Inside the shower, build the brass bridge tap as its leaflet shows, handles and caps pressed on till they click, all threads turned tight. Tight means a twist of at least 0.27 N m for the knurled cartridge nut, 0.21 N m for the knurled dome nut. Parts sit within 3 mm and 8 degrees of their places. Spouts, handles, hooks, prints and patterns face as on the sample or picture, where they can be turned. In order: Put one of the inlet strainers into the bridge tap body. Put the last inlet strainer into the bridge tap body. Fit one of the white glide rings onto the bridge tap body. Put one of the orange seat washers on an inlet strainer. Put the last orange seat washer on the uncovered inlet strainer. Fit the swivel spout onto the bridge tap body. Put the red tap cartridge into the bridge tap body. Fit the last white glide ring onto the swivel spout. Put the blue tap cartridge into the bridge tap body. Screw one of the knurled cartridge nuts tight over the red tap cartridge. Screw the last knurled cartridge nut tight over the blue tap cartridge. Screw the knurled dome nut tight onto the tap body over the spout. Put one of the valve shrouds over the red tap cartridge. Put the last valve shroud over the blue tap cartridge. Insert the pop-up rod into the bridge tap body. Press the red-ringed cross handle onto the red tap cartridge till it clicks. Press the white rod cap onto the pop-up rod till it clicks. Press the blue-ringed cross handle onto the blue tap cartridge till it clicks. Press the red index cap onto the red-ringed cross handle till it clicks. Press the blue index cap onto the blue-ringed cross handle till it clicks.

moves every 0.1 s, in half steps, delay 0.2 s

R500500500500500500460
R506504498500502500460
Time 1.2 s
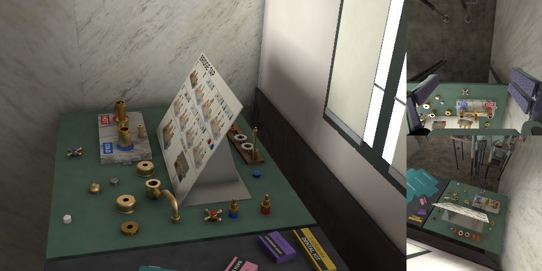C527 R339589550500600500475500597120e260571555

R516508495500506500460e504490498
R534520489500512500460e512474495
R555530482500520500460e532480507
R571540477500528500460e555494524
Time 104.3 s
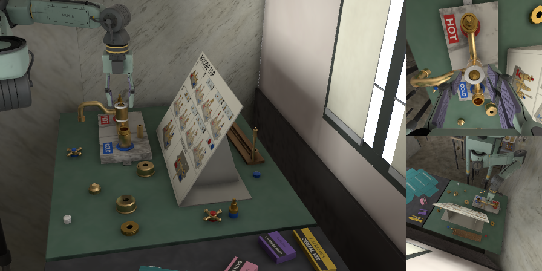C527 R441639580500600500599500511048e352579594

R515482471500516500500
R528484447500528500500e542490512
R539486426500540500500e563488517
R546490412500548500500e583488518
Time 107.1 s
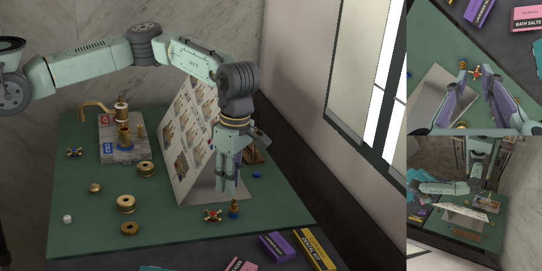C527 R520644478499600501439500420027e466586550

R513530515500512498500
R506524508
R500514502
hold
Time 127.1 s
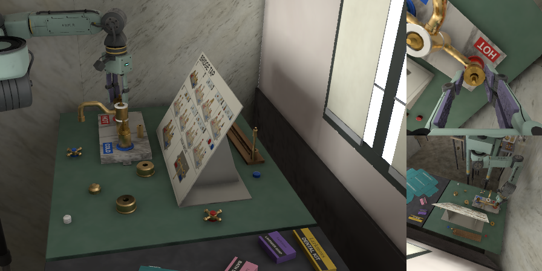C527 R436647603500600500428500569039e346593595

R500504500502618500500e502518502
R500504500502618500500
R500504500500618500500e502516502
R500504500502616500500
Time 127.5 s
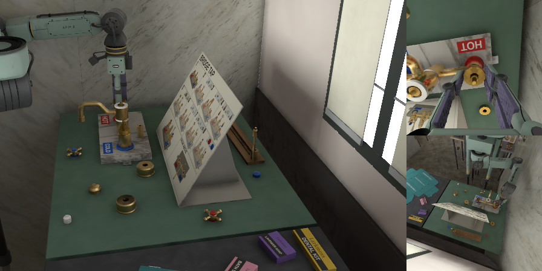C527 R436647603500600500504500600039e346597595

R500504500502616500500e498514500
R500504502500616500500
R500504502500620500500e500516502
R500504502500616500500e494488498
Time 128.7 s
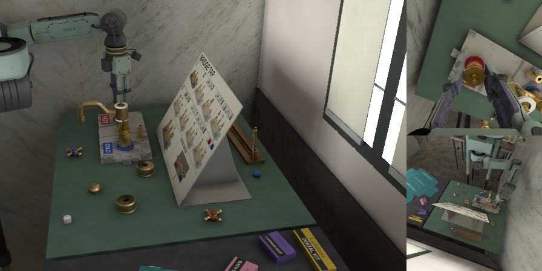C527 R436647603500600500557500418039e347601596

hold
hold
hold
R500500500
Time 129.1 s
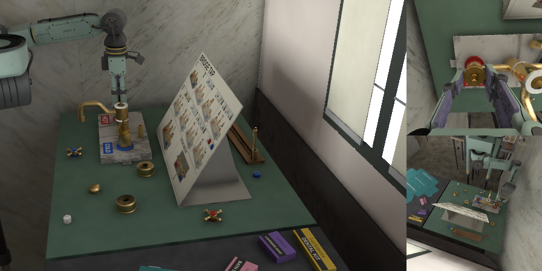C527 R436648603500600500519500402039e347603596

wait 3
R500500500500500500510
R500500500500500500508
hold
hold
R500500500500498500500
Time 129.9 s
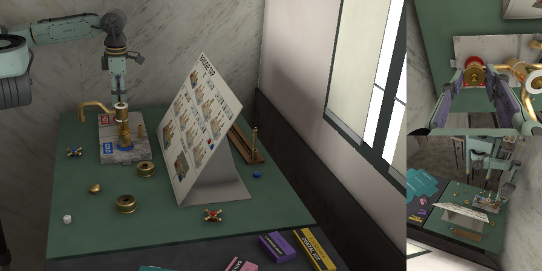C527 R436648603500600500519500402045e347603596

R500502500500466500500
R500504500500424500500e500498500
R500504500500396500500e496490500
R500502500500390500500
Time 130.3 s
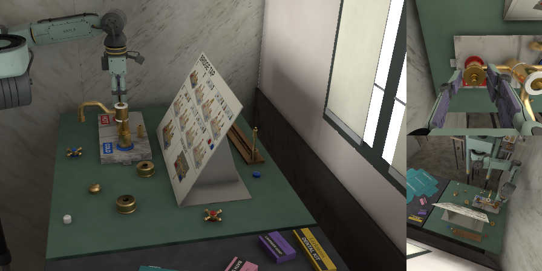C527 R436648603500600500527500404047e347603596

R500500500500390498500e498490498
R500500500500390498500
R500498500500390500500e496482498
R500498500500390500500
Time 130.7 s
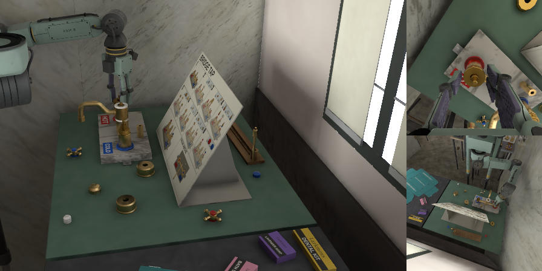C527 R436648603500600500586500450047e347601596

R500500500500392500500
R500500500498392500500e496484498
R500500500498390500500
R500500500500388500500
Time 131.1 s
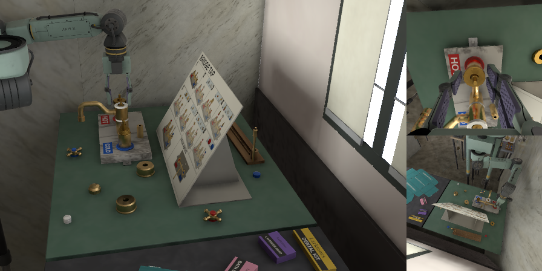C527 R436648603500600501597500526047e346599595

R502500500500390500500e496484498
R500500500500390500500
R500500500500392500500
R500500498500390500500e500482498
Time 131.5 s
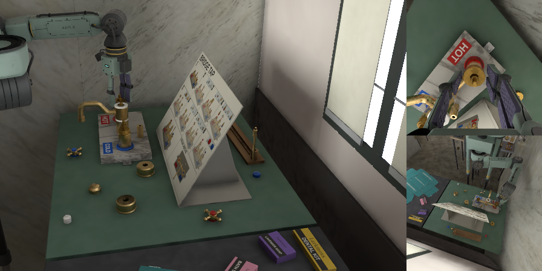C527 R436648603500600500549500587047e346595595

R500500500500390500500
R500500500500392500500e496476496
R500500500500388498500
R500498500500390500500e498478496
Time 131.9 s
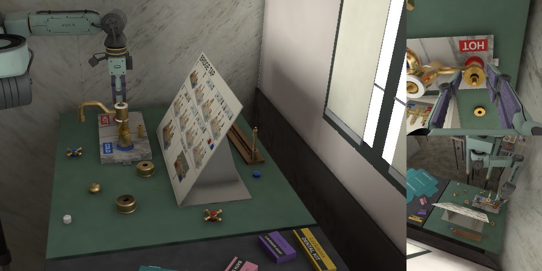C527 R436648603500600500473500596047e346592595

R500498500500390500500
R500500500500388500500e502478496
R500500500500392498500e500476494
R500500500500390498500
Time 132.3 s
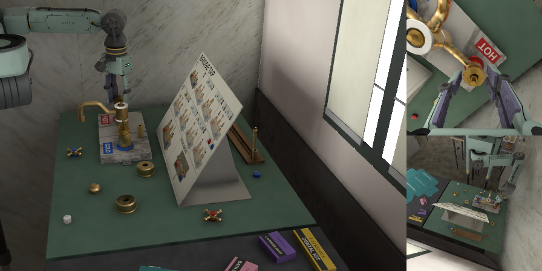C527 R436648603500600500412500548047e346587594

R500500500500392500500e500474494
R500500500498392500500
R500498500500390500500e500468492
R500498500500390500500
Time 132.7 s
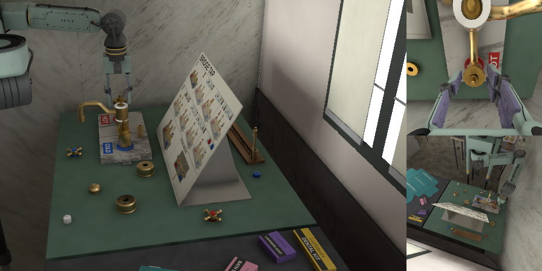C527 R436648603500600500404500471047e346582593

R500500500500390500500e502470492
R500500500500394498500
R498500500500424500500e502476492
R500500500500470500500
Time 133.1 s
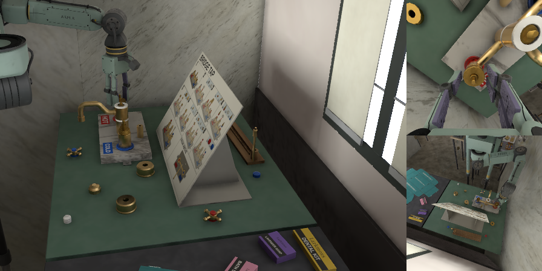C527 R436648603500600500453500412047e347576591

hold
R500500500500500500484
hold
hold
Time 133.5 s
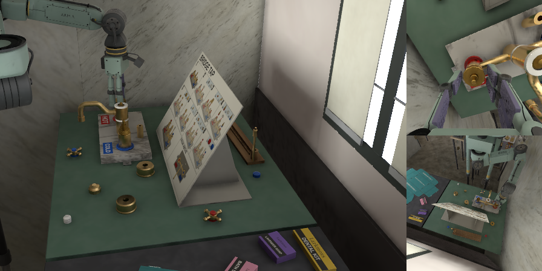C527 R436648603500600500485500401047e347573590

hold
R500500500
hold
hold
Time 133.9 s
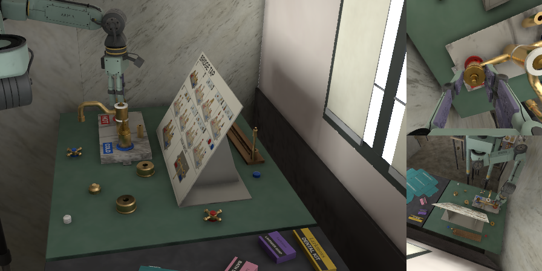C527 R436648603500600500485500401039e347573590

hold
hold
hold
R500500500500544500500
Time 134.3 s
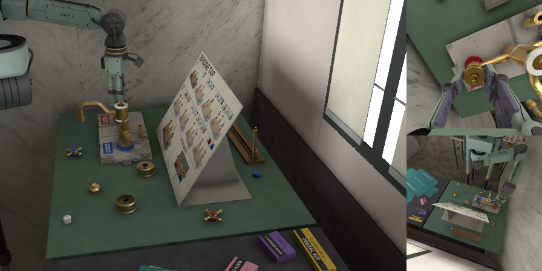C527 R436648603500600500485500401039e347573590

R500500500500588500500e494528508
R500500500500608500500
R500500500500610500500e496524506
R500500500500612500500
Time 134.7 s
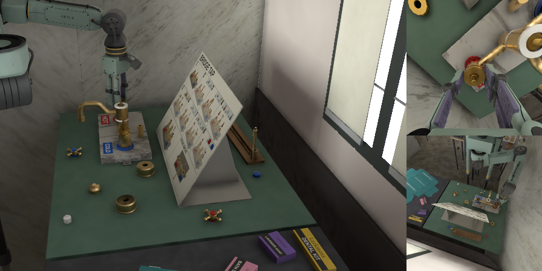C527 R436648603500600500448500415039e346576591

R500500500500610500500
R500500500500610500500e498526506
R500500500500610500500
R500500500500612500500e502524506
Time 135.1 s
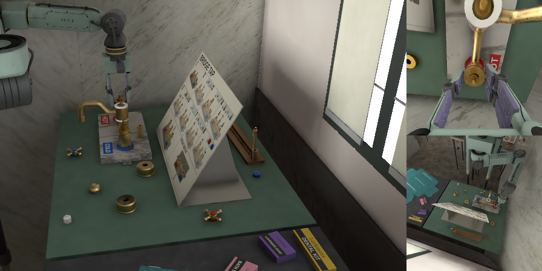C527 R436648603500600500405500469039e346583593

R500500500500612500500
R500500500500610500500e500520504
R500500500502610500500
R500500500502612500500e498516502
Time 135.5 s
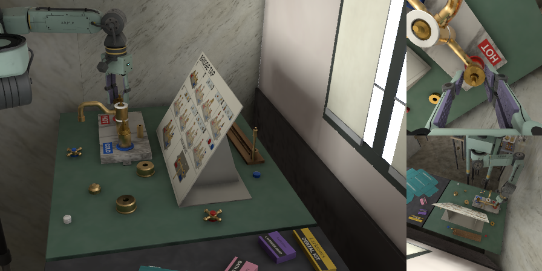C527 R436648603500600500416500554039e345588594

R500500500502610500500
R500500500502612500500
R500500500502612500500e500514502
R500500500502612500500
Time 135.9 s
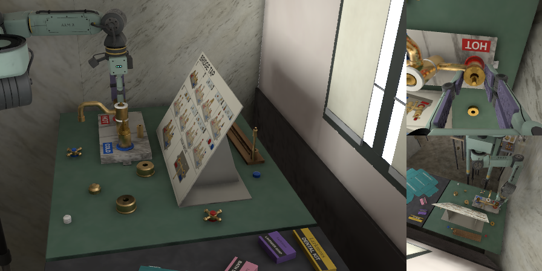C527 R436648603500600500479500598039e346592595

R500500500502608500500
R500500500502610500500e502516502
R500500500502610500500
R500500500502612500500e500512502
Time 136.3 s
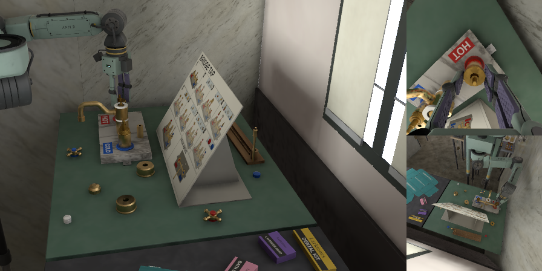C527 R436648603500600499555500583039e346596595

R500500500502612500500
R500500500502612498500e502510500
R500500500500612498500
R500500500500610498500e502512500
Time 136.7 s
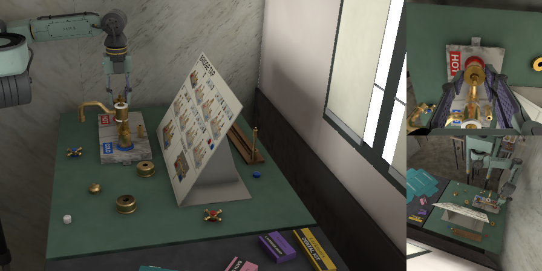C527 R436648603500600500598501518039e347599596

R500500500500610498500
R500500500500610498500e502512500
R500500500500612498500
R500500500500610498500e500508500
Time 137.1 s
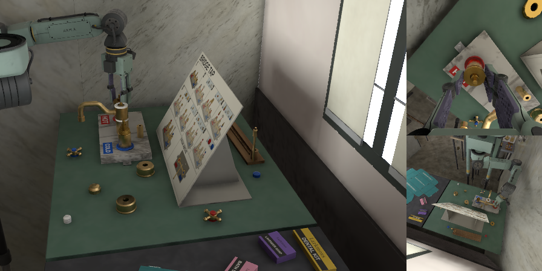C527 R436648603499600500582500443039e347601596

R500500500500604500500
R500500500500568500500
hold
R500500500500504500500
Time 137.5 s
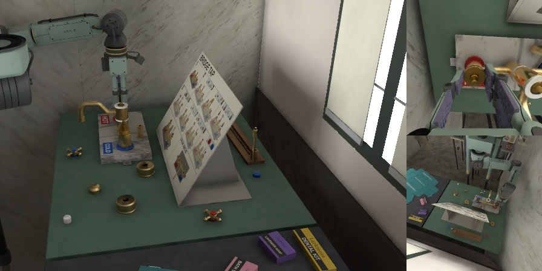C527 R436648603500600500521500402039e347603596

hold
hold
R500500500500500500510
R500500500500500500508
hold
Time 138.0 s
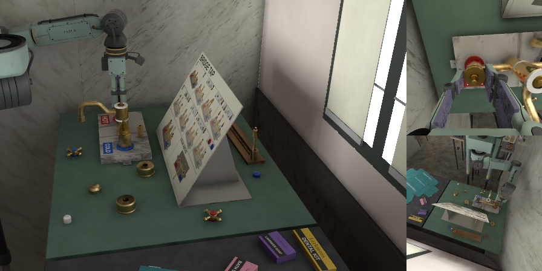C527 R436648603500600500516500401039e347604596

hold
R500500500500492500500
R500500500500456498500e498492500
R500500500500416498500
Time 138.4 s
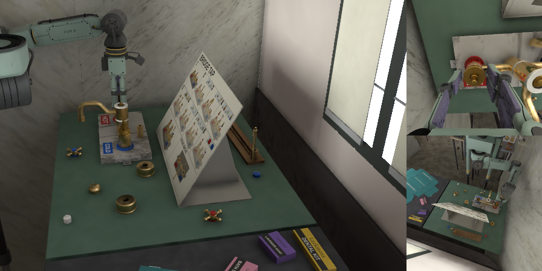C527 R436648603500600500516500401047e347604596

R500500500500396500500e498488500
R500500500500392500500
R500500500500388500500e498486500
R500500500498390500500
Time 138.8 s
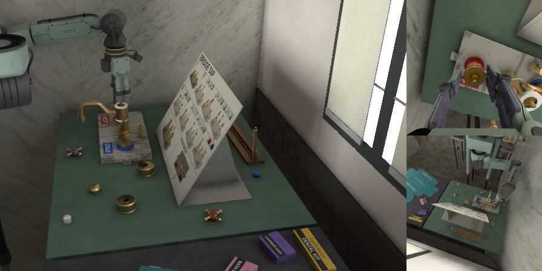C527 R436648603500600500561500421047e347603596

R500500500500390500500e496484498
R500500500500390500500
R500500500500390500500
R500498500500388498500e498484498
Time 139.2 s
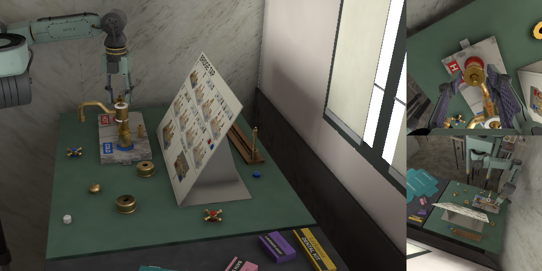C527 R436648604500600500599500490047e347600596

R500500500500392500500
R500500500500392500500e496480498
R500502500500388500500
R500500500500388500500e498484498
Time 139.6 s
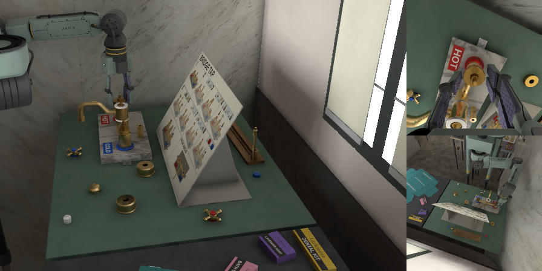C527 R435648604500600500578500563047e346597595

R500500500500390498500
R500498500500390498500e496482496
R500500500498388500500
R500500500498390500500e502480498
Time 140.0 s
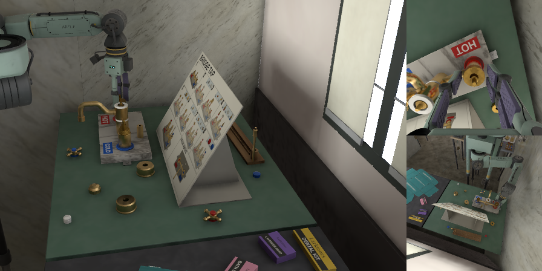C527 R436648604500600501509499600047e346594595

R500500500500390500500
R500500500500390500500e498478496
R500500500500390500500
R500500500500388500500e498472494
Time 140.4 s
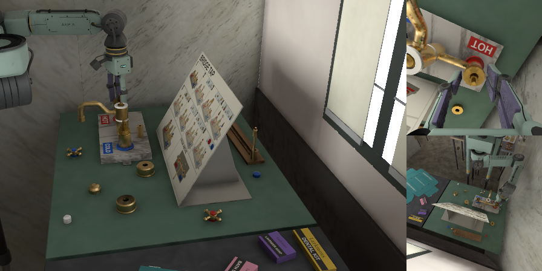C527 R436648604500600500434500576047e346590594

R500500500500388498500
R500500500500390500500
R500500500500390500500e500472494
R500500500500390500500
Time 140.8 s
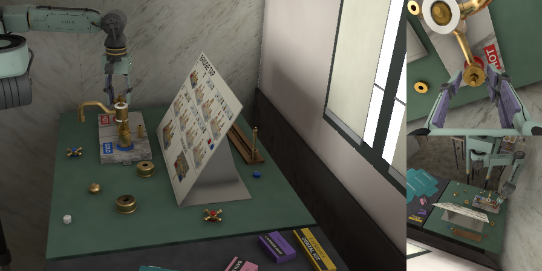C527 R436648604500600500400500505047e346585593

R500498500500388498500
R500500500500390498500e502474492
R500500500500390500500
R500500500500400500500e504470492
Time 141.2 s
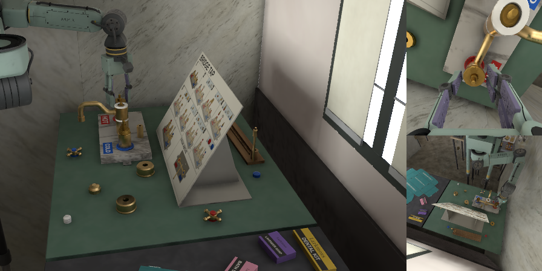C527 R436648603500600500426500433047e346580592

R500500500500434500500
R500500500500474500500
hold
R500500500500500500484
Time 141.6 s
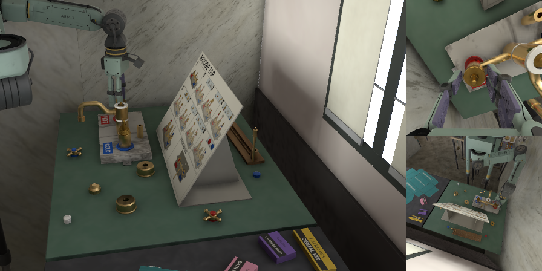C527 R436648603500600501484500401047e347575591

hold
hold
hold
hold
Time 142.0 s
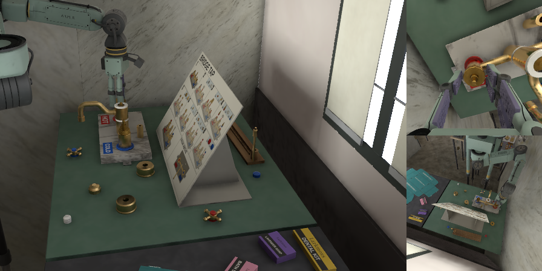C527 R436648603500600500486500401042e347574591

hold
hold
hold
hold
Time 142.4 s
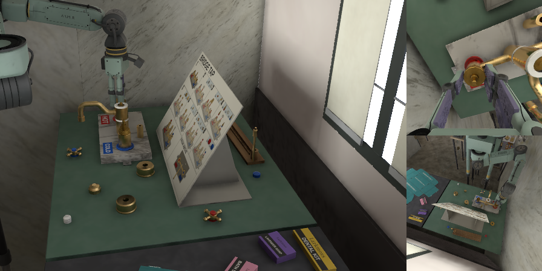C527 R436648603500600501486500401039e347574591

hold
R500500500500544500500
R500500500500590500490e494524506
R500500500500612500500
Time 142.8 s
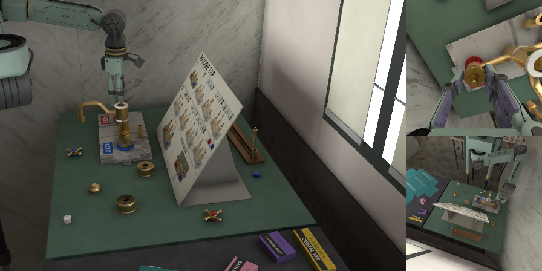C527 R436648603500600501484501401039e347574591

R500500500500612500500e494526506
R500500500500610500500
R500500500500610500500
R500500500500610500500e500524506
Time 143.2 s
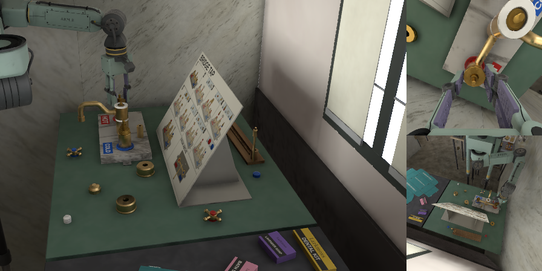C527 R436648603500600500419500442039e346580592

R500500500500610502500
R500500500500612502500
R500500500500610502500e498520504
R500500500500610500500
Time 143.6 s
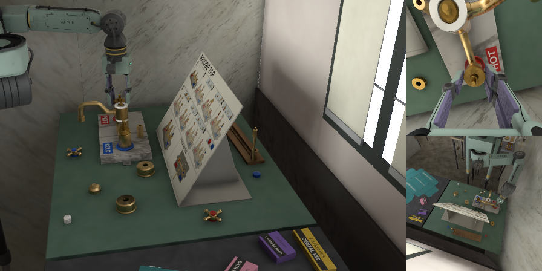C527 R436648603500600500400500507039e345586593

R500500500502612500500e504518504
R500500500502610500500
R500500500502612500500e500514502
R500500502502614500500
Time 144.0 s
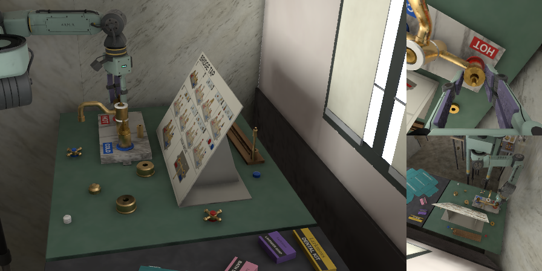C527 R436648603500600500443501582039e345591594

R500500500502610500500
R500500500502612500500e500514502
R500500500502612500500
R500500500502612500500e502514502
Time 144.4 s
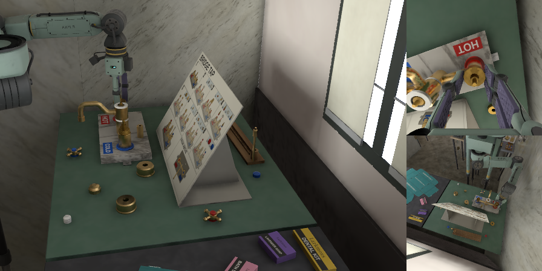C527 R436648603500600499520501598039e346595595

R500500500502612498500e498514500
R500500500502612498500
R500500500502610498500e500512500
R500500500502610498500
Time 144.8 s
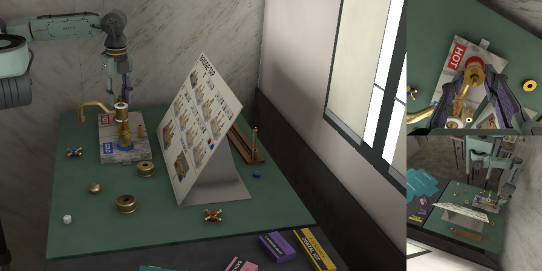C527 R435648603499600499584501554039e346598596

R500500500500612498500e500512500
R500500500500612498500
R500500500500612498500e498512500
R500500500500612498500
